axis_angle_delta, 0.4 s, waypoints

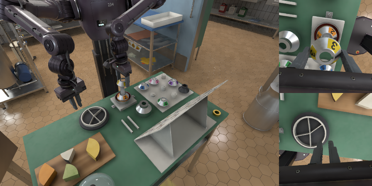R 549 -324 1007, 1 0 -100, 38 -92 0, 13. L 472 -62 996, 0 1 -100, -98 -21 0, 71. Base. Camera 1103 -301 1505, -66 36 -67, 48 88 0

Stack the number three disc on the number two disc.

right position: 0.0 0.2 0.0; rotation: -0.77 0.56 0.30 0.1
left position: -0.2 -0.9 -0.9; rotation: -0.15 -0.06 -0.99 2.5; gripper: 5.8
base: 0.0 0.0 0.0
